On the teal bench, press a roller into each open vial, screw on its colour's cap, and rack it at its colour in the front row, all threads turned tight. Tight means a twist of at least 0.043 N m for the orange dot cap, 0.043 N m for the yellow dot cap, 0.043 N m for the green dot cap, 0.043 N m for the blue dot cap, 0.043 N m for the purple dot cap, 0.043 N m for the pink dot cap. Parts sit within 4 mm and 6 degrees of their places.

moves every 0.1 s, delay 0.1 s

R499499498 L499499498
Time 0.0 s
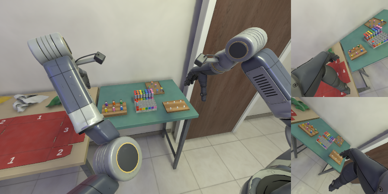C537 R551575361500600500470500595096t515488623i521606624m504606625r487607622l472604602e608571299 L439576355500600500530500405096t515512623i521394624m504394625r487393622l472396602e483577289 E483537

R499497498 L499497498
R499491499e499493501 L499492499e499492500
R499484499e500485500 L499485499e500485500
R499478498e500480501 L499479498e500480500
R500474497e499477502 L500474497e498476502
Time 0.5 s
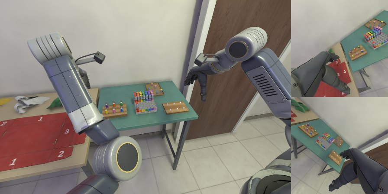C537 R550575361500600500469500595096t515488623i521606624m504606625r487607622l472604602e608571299 L439576355500600500530500405096t515512623i521394624m504394625r487393622l472396602e483577289 E483537

R500475498e499477502 L500475498e498477501
R499478499e499479501 L499478499e499478501
R499481499e499481501 L499481499e500481500
R499481499e500482501 L499481499e499481500
R499479498e500480500 L499479498e499480500
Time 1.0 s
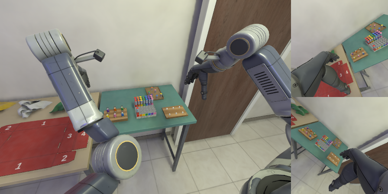C537 R551573361500600499469500595096t515488623i521606624m504606625r487607622l472604602e608571299 L440574355500600500530500405096t515512623i521394624m504394625r487393622l472396602e483577289 E483537

R499477498e500478501 L499477498e499478500
R499476498e500478501 L499477498e500477500
R499478498e499479501 L499478498e500479500
R499482499e500482500 L499483498e500482500
R500489499e501488499 L499489499e500488499
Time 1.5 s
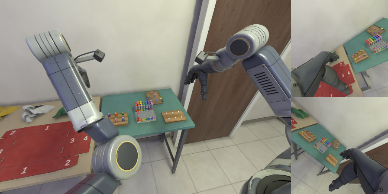C537 R550574361500600500469500595096t515488623i521606624m504606625r487607622l472604602e608571299 L439574355500600500530500405096t515512623i521394624m504394625r487393622l472396602e483577289 E483537

hold
hold
hold
hold
hold
hold
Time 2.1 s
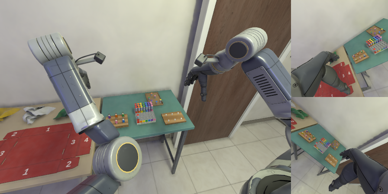C537 R551575361500600500469500595096t515488623i521606624m504606625r487607622l472604602e608571299 L439576355500600500530500405096t515512623i521394624m504394625r487393622l472396602e483577289 E483537

Li501500500r500505501
Lm501500500r500528499l501515506
Li502500500m502500500r501560478l505546502
Lr502559452l507563478
Lr504534448l506547454
Ll503519457
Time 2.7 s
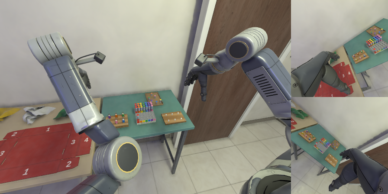C537 R551575361500600500469500595096t515488623i521606624m504606625r487607622l472604602e608571299 L439576355500600500530500405096t515512623i523395624m506394625r490458588l477454594e483577289 E483537

Lr500500488l500500479
Lr500500497l500498495
R503504498 Lt500494501i501510501m500507500l501500497
R514516498 Lt500488501i501515501m500512500r500500499l501500498
R523526498 Lt500488501i500514500m500512500
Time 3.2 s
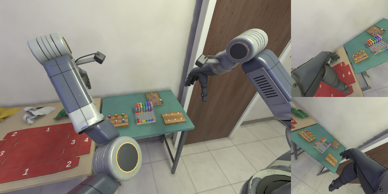C537 R552577361500600500469500595096t515488623i521606624m504606625r487607622l472604602e609571298 L439576355500600500530500405095t515509624i524401625m506398625r490460567l479461561e483577289 E483537

R527530497 Lt500487500i500511500m500512500
R527531497e507525476 Lt500488500i500512500m500512500
R527530498 Lt500487500i500513500m500512500
R522525498 Lt500487500i500512500m500512500
R511513498 Lt500489500i500512500m500512500
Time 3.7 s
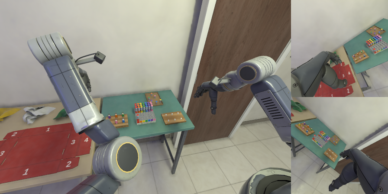C537 R567593361500600499469500595096t515488623i521606624m504606625r487607622l472604602e612586286 L439576355500600500530500405054t515489624i524422625m506417625r490460566l479461560e483577289 E483537

Lt500490500i500512500m500512500
Lt500491500i500505500m500512500
L499500498t500491500i500505500m500505500
Lt500497500m500505500
Lt500496500
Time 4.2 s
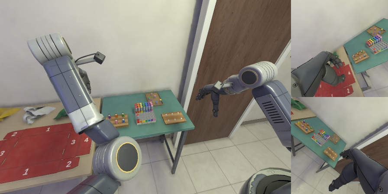C537 R568596361500600500469500595096t515488623i521606624m504606625r487607622l472604602e613589284 L439576355500600500530500405025t515474624i524434626m506433625r490460566l479461560e483577289 E483537

R499498497 L500499497t500498499i500502499m500502499
L499499496t500499500i500501500m500501500
R499498498 Lt500496499i500502499m500503499l500500499
L499499498t501488497i499506499m500506498r500500497l500500497
Lt500500501i500499500m501500500r500500499l500501500
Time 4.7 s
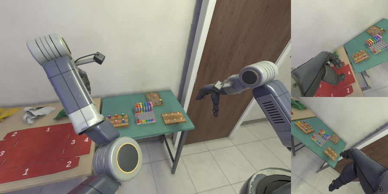C537 R568595361500600500469500595096t515488623i521606624m504606625r487607622l472604602e613588284 L439576355500600500530500405018t515470624i524438625m506437625r490460566l479461559e483577289 E483537

Lt500502501r500500501l500500501
R499499498
L499499500501500500500
L500498501502499501500
L501498503503499502500e497508500
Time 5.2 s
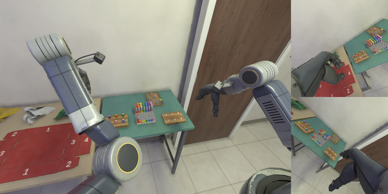C537 R568595361500600500469500595096t515488623i521606624m504606625r487607622l472604602e613588284 L439576355500600501531501405019t515470624i524436625m507436625r490460566l478461560e483577289 E483537

L503498505504499503500
L503499507505499504500e495513500
L506499509506499505500e494515500
L508499510506499505500e493518499
L512499512507500505500e492520498
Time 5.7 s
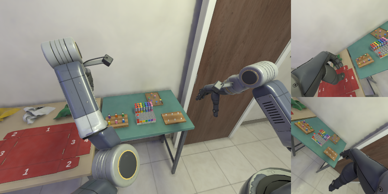C537 R568595361500600500469500595096t515488623i521606624m504606625r487607622l472604602e613588284 L442575360492599509532511406019t515470624i524436625m507436625r490460566l478461560e481583288 E483537

L516502513508501505500e491522497
L520504513509502505500e491524495
L525506513509503504500e489526494
L529507513510503504500e487526494
L529505514512503503500e485524494
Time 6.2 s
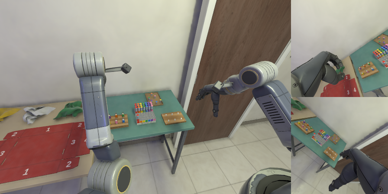C537 R568595361500600500469500595096t515488623i521606624m504606625r487607622l472604602e613588284 L451577368484596523528526408019t515470624i524436625m507436625r490460566l478461560e477595286 E483537

L526496514515503502500e483520496
L520479513520502500500e479514500
L512460512526501498500e475509504
L507445510530502498500e471503507
L505440504531503500500e467501508
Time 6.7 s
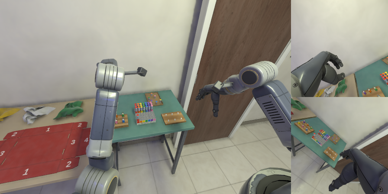C537 R568595361500600500469500595096t515488623i521606624m504606625r487607622l472604602e612588283 L463569377482583553524556421019t515470624i524436625m507436625r490460566l478461560e466605285 E483537

L501443498529503504500e463500508
L495454495525502510500e458500506
L487465493520500517500e453499503
L483477492515499522500e450499499
L483488492512498524500e449499495
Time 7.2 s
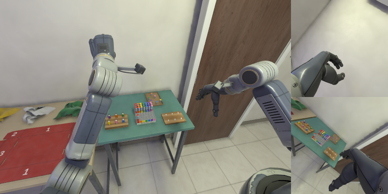C537 R568595361500600500469500595096t515488623i521606624m504606625r487607622l472604602e612588284 L463540379476545586509589456019t515470624i524436625m507436625r490460566l478461560e445604289 E483537

L486497491511499525500e448499490
L490504491509500525500e449498486
L494507490510504523500e450498481
L501503487513511518500e454500477
L510496481515519511500e464502477
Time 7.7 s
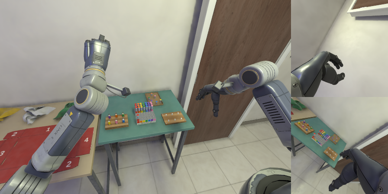C537 R568595361500600500469500595096t515488623i521606624m504606625r487607622l472604602e613588283 L456538375465508593463590478019t515470624i524436625m507436625r490460566l478461560e417604282 E483537

L517492476513525506500e474504479
L522497474508528505500e481505481
L524505474503528507500e484505483
L524514474498527509500e486504484
L526525474492526511500e487501485
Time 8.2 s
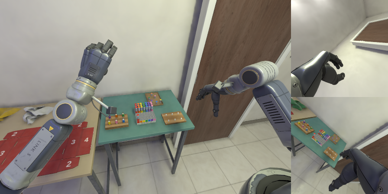C537 R569595361500600500469500595096t515488623i521606624m504606625r487607622l472604602e613588284 L469538363511491599449585513019t515470624i524436625m507436625r490460566l478461560e403605271 E483537

L531536473486525513500e486496488
L540549469481526517500e483486493
L544563464475526522500e480473499
L539569460472523524500e480464502
L526570461472518524500
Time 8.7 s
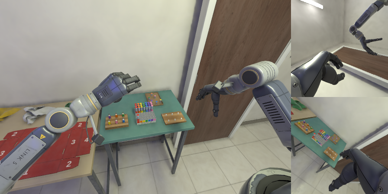C537 R569595361500600500469500595096t515488623i521606624m504606625r487607622l472604602e613588284 L491566346551534579431571514019t515470624i524436625m507436625r490460566l478461560e393599265 E483537

L511568462473514524500
L498565463474510523500
L487559465475506521500
L480553468477503520500
L476546470479501519500
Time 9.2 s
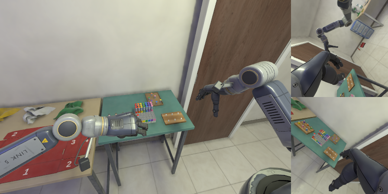C537 R568595361500600500469500595096t515488623i521606624m504606625r487607622l472604602e613589284 L492604325538584539409541501019t515470624i524436625m507436625r490460566l478461560e385580265 E483537

L473539472481499518500
L473532475483498516500e496472498
L474526478485497514500
L477520481488497512500
L480515484491498509500
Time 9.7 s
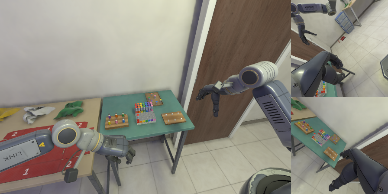C537 R568595361500600500469500595096t515488623i521606624m504606625r487607622l472604602e613589284 L477624311510599509401511490019t515470624i524436625m507436625r490460566l478461560e383565264 E483537

L484510488493498507500
L490506492495499505500
L495503495
hold
L499499499500499500500
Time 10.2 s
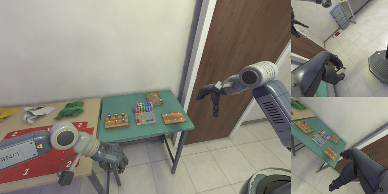C537 R569595361500600500469500595096t515488623i521606624m504606625r487607622l472604602e613589284 L471628306500600500401500487019t515470624i524436625m507436625r490460566l478461560e382561263 E483537

L500499499
hold
B501499500
B505497499
B512494498
